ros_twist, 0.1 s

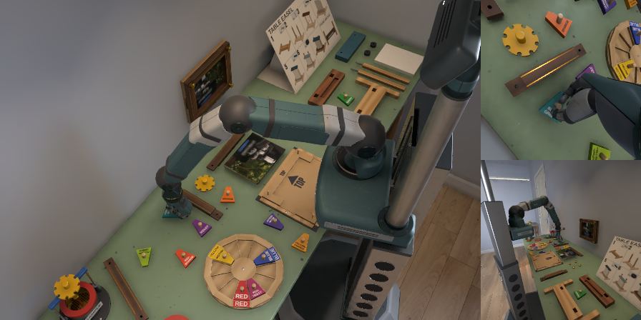R 624 127 29, 60 -3 -80, -80 4 -60, 0, tips 17 38 123, 18 60 109, 6 44 74. Base. Camera 128 846 1424, 19 -57 -80, -96 -27 -3

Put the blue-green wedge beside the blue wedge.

twist: {linear: {x: -0.036, y: 0.006, z: 0.156}, angular: {x: -0.01, y: 0.00, z: -0.17}}
gripper: {position: 0.000}
thumb: {thumb_x: 0.000, thumb_y: 0.000, thumb_z: 0.000}
index: {index_x: 0.000, index_y: 0.000, index_z: 0.000}
middle: {middle_x: 0.000, middle_y: 0.000, middle_z: 0.000}
cmd_vel: {linear: {x: 0.000, y: 0.000}, angular: {z: 0.00}}
